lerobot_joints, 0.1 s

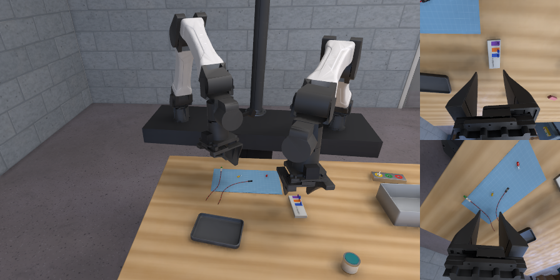R joints 32 25 98 53 90 77, 359 -64 74, 7 4 -100, 71 70 8, 40. L joints 23 48 60 67 95 33, 477 115 72, 13 4 -99, -18 98 2, 55. Camera 1057 -3 535, -86 -16 -49, -17 99 -2
{"right_j1.pos": 31.7, "right_j2.pos": 24.7, "right_j3.pos": 97.9, "right_j4.pos": 52.9, "right_j5.pos": 89.9, "right_j6.pos": 77.0, "right_grip.pos": 53, "left_j1.pos": 22.9, "left_j2.pos": 48.0, "left_j3.pos": 59.5, "left_j4.pos": 66.6, "left_j5.pos": 95.0, "left_j6.pos": 32.8, "left_grip.pos": 73}

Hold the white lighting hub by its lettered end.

{"right_j1.pos": 31.7, "right_j2.pos": 24.7, "right_j3.pos": 98.2, "right_j4.pos": 52.9, "right_j5.pos": 90.0, "right_j6.pos": 76.7, "right_grip.pos": 53, "left_j1.pos": 22.8, "left_j2.pos": 48.0, "left_j3.pos": 59.3, "left_j4.pos": 66.0, "left_j5.pos": 95.1, "left_j6.pos": 32.6, "left_grip.pos": 73}
